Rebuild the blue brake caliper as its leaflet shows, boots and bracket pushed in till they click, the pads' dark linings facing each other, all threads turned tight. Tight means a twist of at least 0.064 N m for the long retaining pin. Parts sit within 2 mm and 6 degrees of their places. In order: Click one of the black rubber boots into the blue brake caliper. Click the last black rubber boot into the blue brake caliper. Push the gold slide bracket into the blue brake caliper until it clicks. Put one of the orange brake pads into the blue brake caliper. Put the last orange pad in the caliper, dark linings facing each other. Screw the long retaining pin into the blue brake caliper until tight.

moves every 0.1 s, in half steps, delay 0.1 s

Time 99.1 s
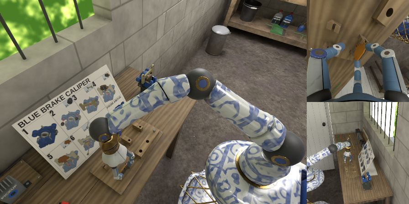C549 R478677321518598489584479449052t500456647i528512649m476513648e539590355

R500490500
R501488499
R501486499
R500484500
R500486500
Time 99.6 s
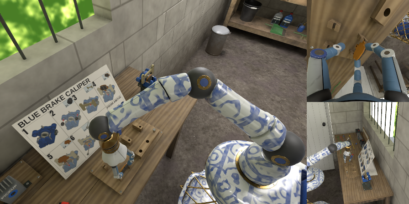C549 R478675321518598489584479449051t500456647i530512649m477512648e539589355

R500490500
hold
hold
hold
R501492501
R501482501
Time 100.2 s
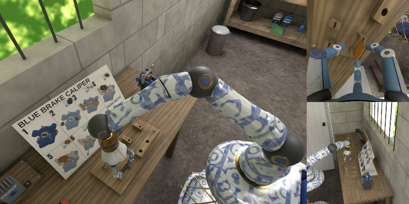C549 R478673321518598489584479450051t500456647i530512649m477512648e540588355

R500468500
R502458504500504500500
R507454525504526501500
R516456552509552502500e541458526
R522462574510576504500
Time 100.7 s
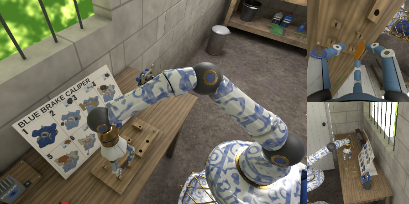C549 R479664323517598489580480443051t500456647i530512649m477512648e543582355

R526468588511590502500
R528472595513598504500
R528474595514600502500
R528474595514600502500
R526474593513600504500
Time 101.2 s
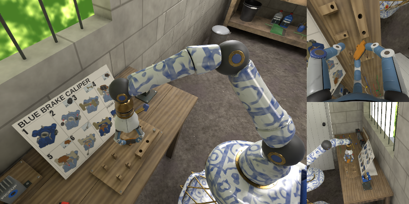C549 R485656346505600492511491401051t500456647i530512649m477512648e558568361

R528474592512598505500
R528474592507596507500
R526476591503596508500
R526476591499592510500
R526476588498592511500
